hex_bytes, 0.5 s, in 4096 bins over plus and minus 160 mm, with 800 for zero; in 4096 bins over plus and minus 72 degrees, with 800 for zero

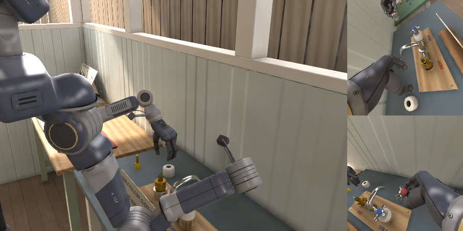R 159 520 823, -42 70 57, 80 0 59, 12, tips 14 28 124, 15 64 125, 6 45 62, -10 43 55, -22 42 51. L -40 584 1116, 0 100 1, -75 -1 66, 49, tips 15 -15 124, 23 -80 125, 7 -80 125, -10 -40 66, -21 -39 59. Base. Camera 740, 0 35 94, 100 0 0

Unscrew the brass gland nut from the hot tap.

7FC7FF7FD800800800FF5800800800800800800800800800800800800800800800B255F18578067FAA18700800800800800800800800800800800800800800800800800800800
